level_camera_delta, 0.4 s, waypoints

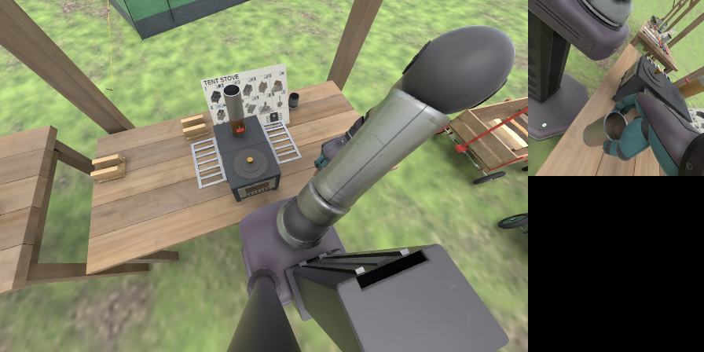R 258 627 355, 0 100 0, -94 0 -33, 50, tips 15 14 124, 24 79 125, 6 79 125, -10 42 56, -22 42 51. Base. Camera 802, 0 90 44, 100 0 0

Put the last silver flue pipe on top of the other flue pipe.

R461386514500500500485t502529493i498484497m499485496r499501499l501499500
